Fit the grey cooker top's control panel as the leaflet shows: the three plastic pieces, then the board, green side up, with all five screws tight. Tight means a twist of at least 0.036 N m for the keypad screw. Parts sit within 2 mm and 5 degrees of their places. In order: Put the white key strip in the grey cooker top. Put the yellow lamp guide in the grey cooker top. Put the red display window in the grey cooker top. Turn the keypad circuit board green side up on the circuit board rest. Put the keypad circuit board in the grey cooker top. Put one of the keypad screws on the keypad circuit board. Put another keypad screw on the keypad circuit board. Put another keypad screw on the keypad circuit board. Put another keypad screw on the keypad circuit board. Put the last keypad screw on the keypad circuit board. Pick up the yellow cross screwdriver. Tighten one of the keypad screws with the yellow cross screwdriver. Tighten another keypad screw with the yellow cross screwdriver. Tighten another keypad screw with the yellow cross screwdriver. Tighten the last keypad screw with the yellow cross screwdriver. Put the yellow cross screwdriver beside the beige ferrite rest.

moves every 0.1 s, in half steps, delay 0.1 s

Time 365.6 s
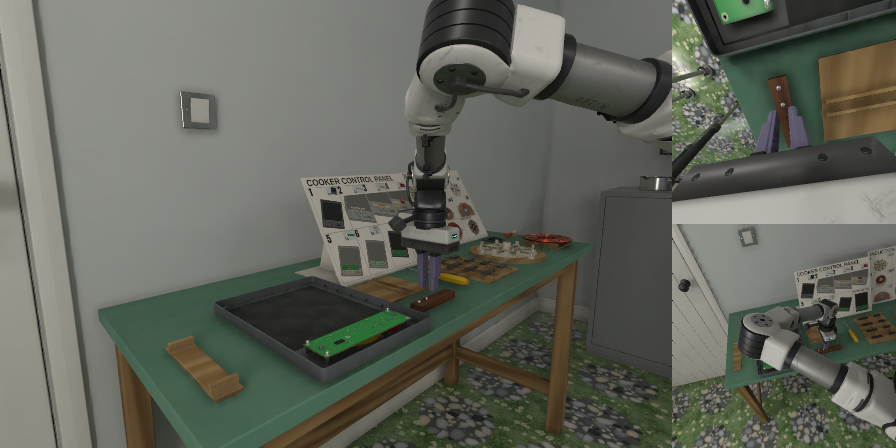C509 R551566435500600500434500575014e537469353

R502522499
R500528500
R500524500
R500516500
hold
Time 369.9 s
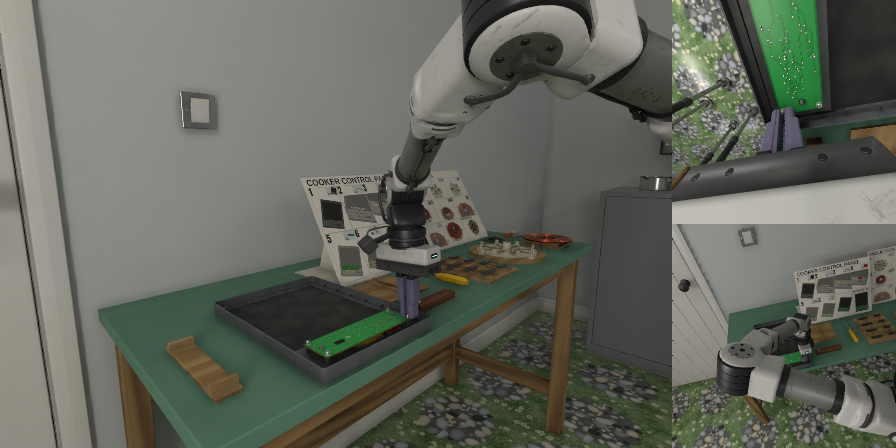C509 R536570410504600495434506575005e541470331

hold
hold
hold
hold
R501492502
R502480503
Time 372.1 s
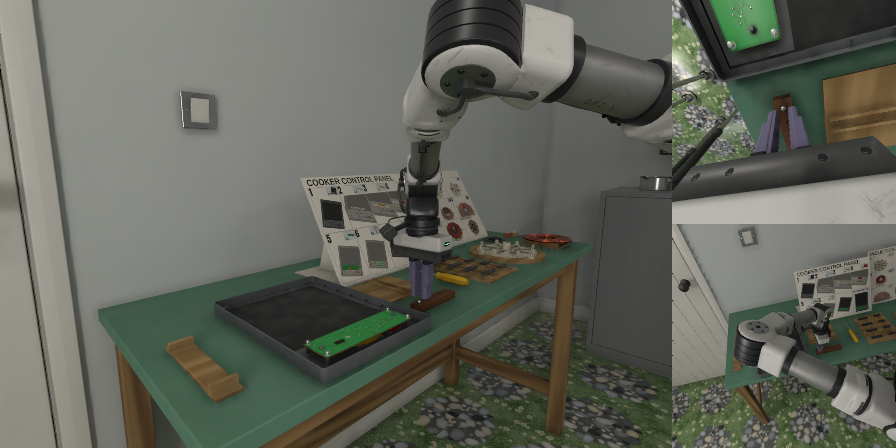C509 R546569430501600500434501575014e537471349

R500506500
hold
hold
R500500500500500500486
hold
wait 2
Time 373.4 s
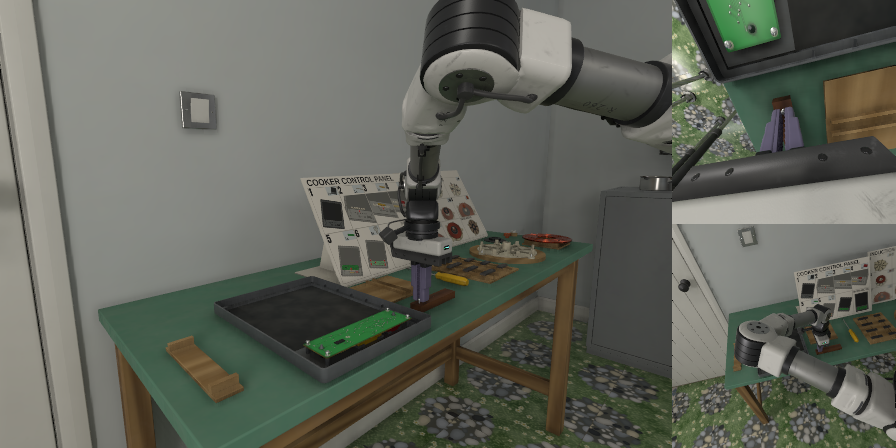C509 R546569430501600500434501575005e537471349

R464470464
R446482446
R436492435
R430500427
R426500425
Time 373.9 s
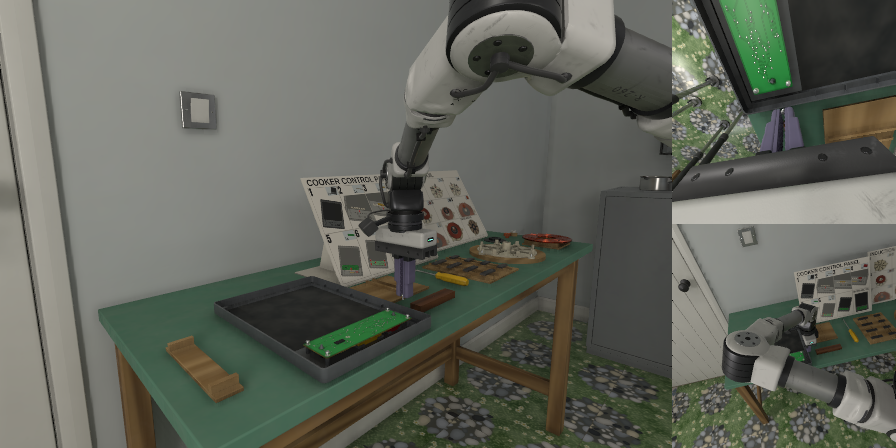C509 R534564419501600500434501575005e540467338

R425500424
R426500425
R427500427
R429500430
R447504447
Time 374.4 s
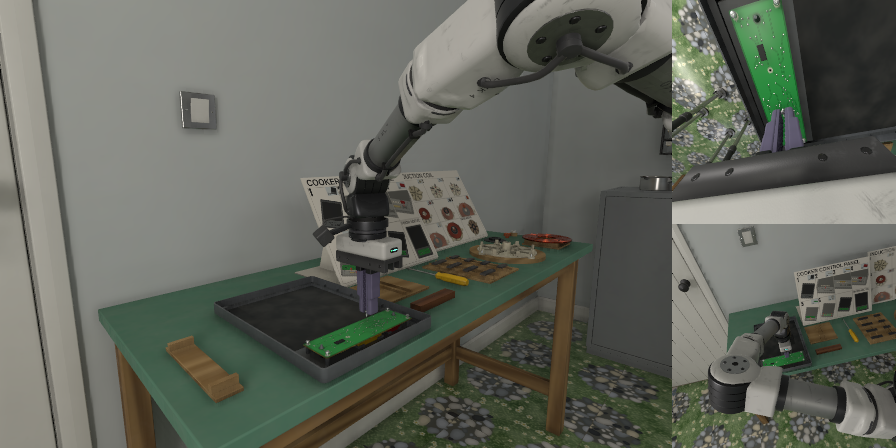C509 R515564400501600500434501575005e545469323

R468506466
R485504483
hold
hold
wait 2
R498508497
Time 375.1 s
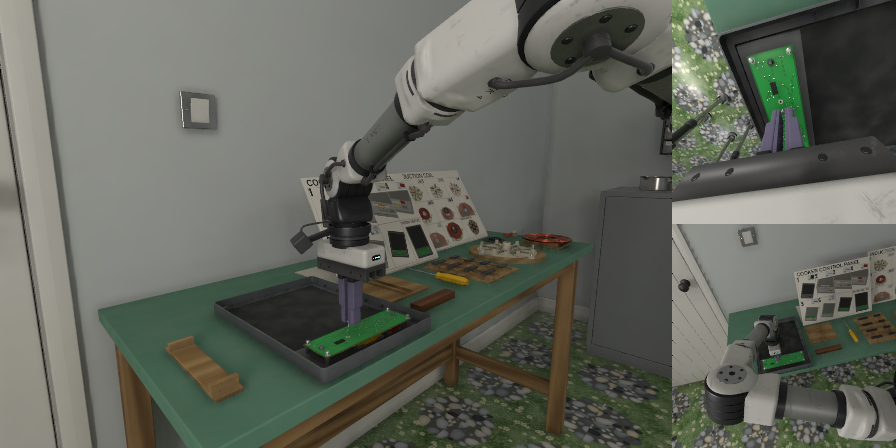C509 R509565393501600499434501575005e546470319

R496514491
R497516492499500498500
R498512497
R500510500
R499510498
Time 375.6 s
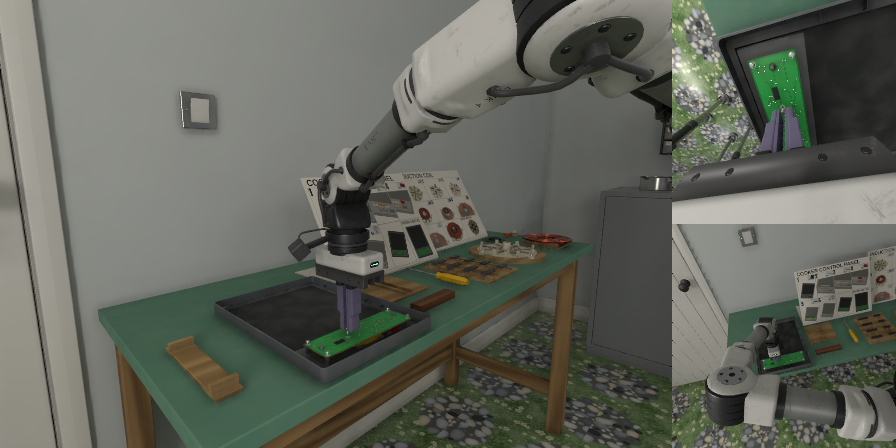C509 R508568392501600499434502575005e546472319

R500510500
hold
R500504500
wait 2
R500498500
R500492500
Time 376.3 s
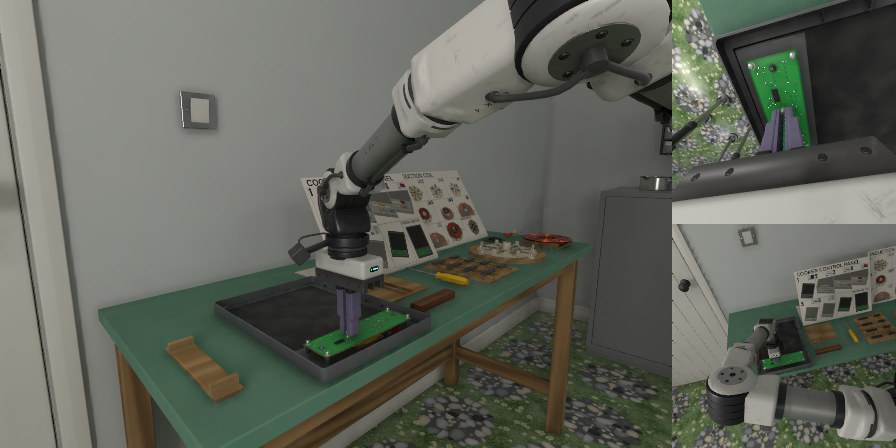C509 R508569392501600499434502575005e546472319

R500494500
R501502502
R501510502
R498510501
hold
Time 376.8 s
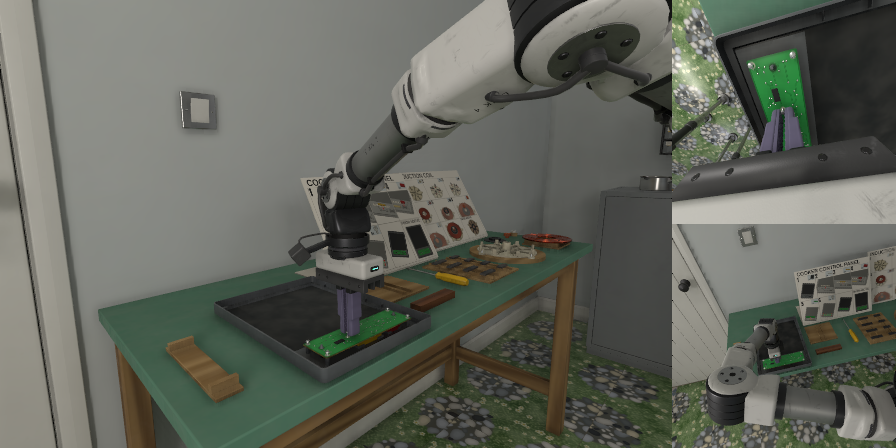C509 R508570392501600499434502575005e546472319

hold
hold
R500498500501500502523
hold
hold
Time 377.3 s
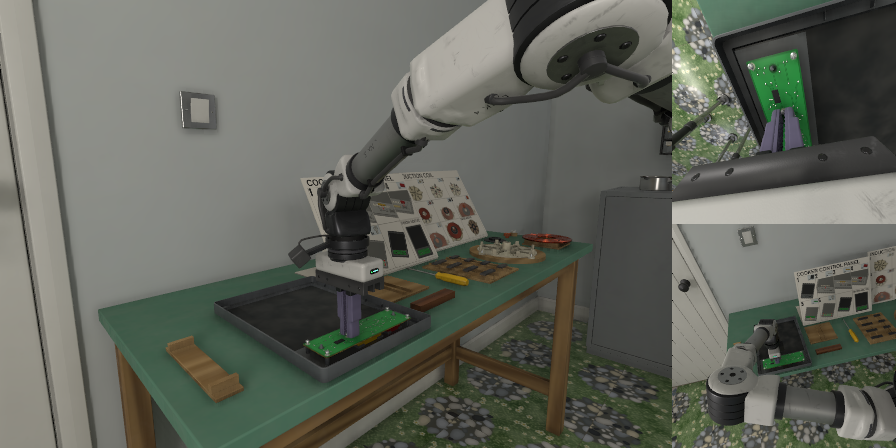C509 R508570392501600499434502575005e545473319

hold
hold
hold
R500498500
R501486502
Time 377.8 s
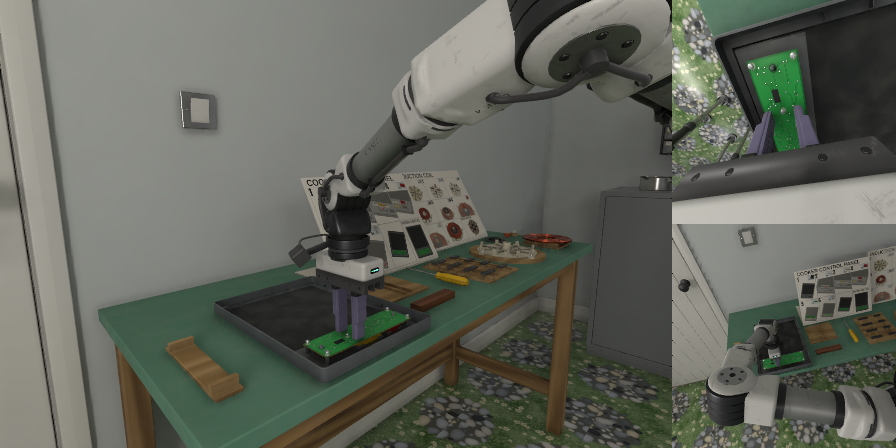C509 R508570392501600499434501575028e546472319

R504472505498504501500
R524472522499516506500
R546482543501528512500
R562492561500536517500e496484518
R568500567501542519500e491486529
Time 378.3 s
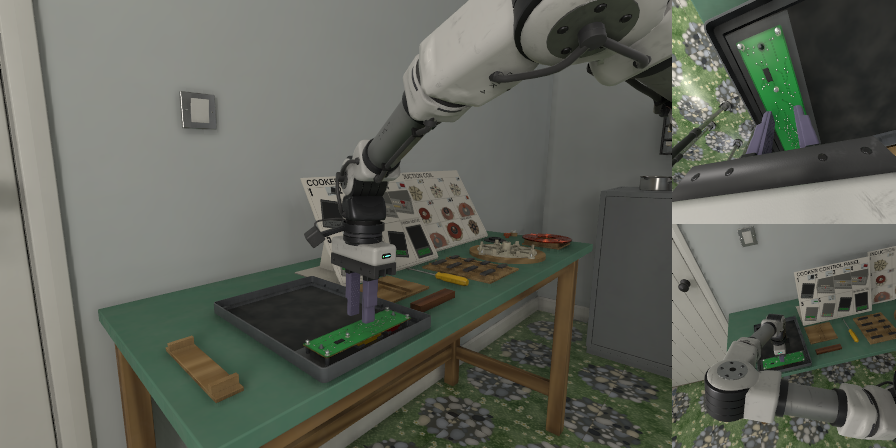C509 R514565398495600499445498584028e546468320

R573504573503544520500e487486539
R576502573501546522500e481506539
R578502577501548522500e477526539
R578502577503548520500e477524549
R578502580503546520500e477508566
